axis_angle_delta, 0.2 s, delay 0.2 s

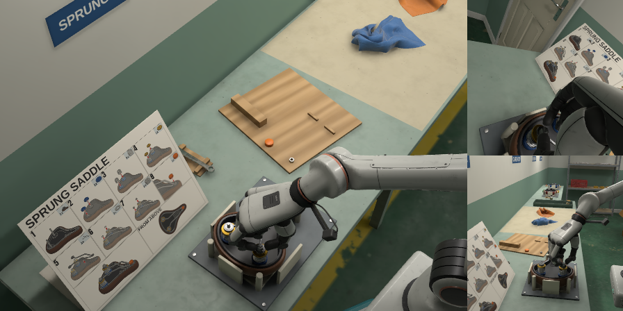R 428 237 117, 2 3 -100, 71 70 3, 6, tips 25 48 154, 27 86 156, 9 63 106, -13 58 95, -30 57 85. Base. Camera 10 748 1256, 44 -45 -77, -72 -70 -1

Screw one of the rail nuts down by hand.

position: 0.0 0.0 0.0; gripper: 0.0; thumb: -1.3 1.0 0.0; index: 1.2 -0.8 0.0; ring: 0.0 0.0 -0.1; little: 0.1 0.0 -0.1
base: 0.0 0.0 0.0
